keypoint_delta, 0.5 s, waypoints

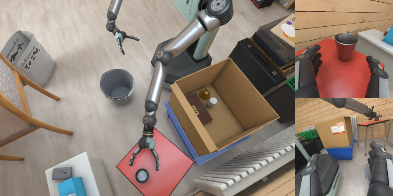R -139 977 864, 66 7 -75, -75 13 -65, 126, tips 0 -75 145, 23 74 147, 0 74 147, -23 74 147. L -23 942 30, -12 31 -94, -99 1 13, 119, tips 0 70 145, 23 -67 147, 0 -67 147, -23 -67 147. Camera 1465, -1 92 40, 100 1 0

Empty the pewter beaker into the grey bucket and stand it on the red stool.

R500500500 L494516455522500498475501504t500490500i500512500m500512500r500512500
